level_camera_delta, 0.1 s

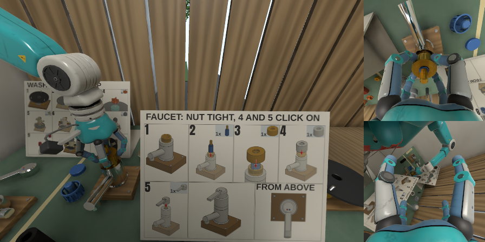R 178 -162 108, -90 43 7, -1 -18 98, 126, tips 0 -73 123, 72 0 123, 0 72 123, -72 0 123. L -201 265 251, 0 100 0, -89 0 -45, 39, tips 0 26 122, 26 0 122, 0 -27 122, -26 0 122. Base. Camera 397, 0 52 85, 100 0 0

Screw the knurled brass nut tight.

R500500500 L500501499500497500485t500475486i464500478m500535479r536500478 B500500500
